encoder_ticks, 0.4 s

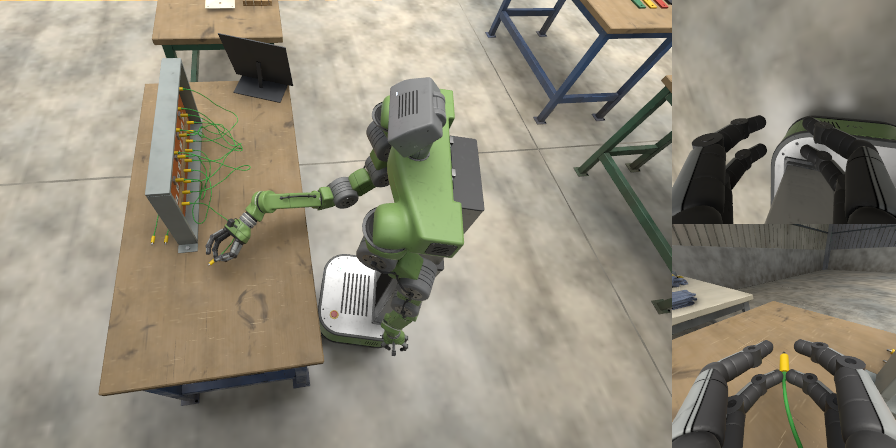R joints -24 -5 46 66 57 -54 61, 605 174 940, 55 78 -31, 82 -57 0, 22, tips 18 -19 146, 18 19 147, -18 9 143, -18 -9 143. L joints -17 -52 34 22 1 -24 -153, -147 275 411, -27 11 -96, 96 1 -27, 40, tips 18 28 147, 18 -28 147, -18 -28 147, -18 28 147. Torso joints 647. Base. Camera 227 656 2112, -2 -50 -87, -99 -11 8
1771,1992,2571,2798,2693,1436,2748,22,18,-19,146,18,19,147,-18,9,143,-18,-9,143,1855,1456,2433,2299,2065,1772,309,40,18,28,147,18,-28,147,-18,-28,147,-18,28,147,647,0,0,2048

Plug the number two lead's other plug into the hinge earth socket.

1775,1817,2696,2958,2369,1448,3077,23,18,-19,147,18,19,147,-18,-7,136,-18,7,136,1855,1453,2436,2301,2066,1770,309,40,18,28,147,18,-28,146,-18,-28,146,-18,28,146,646,0,0,2048
